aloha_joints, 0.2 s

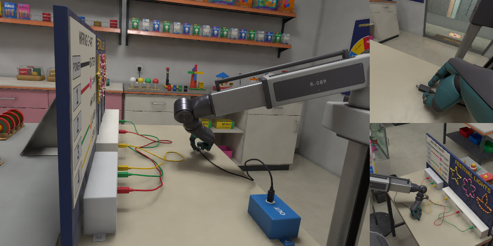R joints 25 72 145 -36 -99 168, 476 -358 18, 0 -47 -88, -100 1 -1, 4, tips 16 31 121, 16 64 122, 6 36 85, -9 31 78, -18 32 69. Torso joints 703. Base. Camera 875 633 363, -31 -92 -23, -95 30 7
[0.439, 1.254, 0.145, -0.636, -1.720, 2.941, 0.05, 0.016, 0.031, 0.121, 0.016, 0.064, 0.122, 0.006, 0.036, 0.085, -0.009, 0.031, 0.078, -0.018, 0.032, 0.069, 0.703, 0.000, 0.000, 0.000]

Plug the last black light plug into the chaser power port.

[0.443, 1.246, 0.147, -0.637, -1.710, 2.942, 0.04, 0.016, 0.033, 0.121, 0.016, 0.062, 0.122, 0.006, 0.035, 0.085, -0.009, 0.031, 0.077, -0.018, 0.033, 0.071, 0.703, 0.000, 0.000, 0.000]
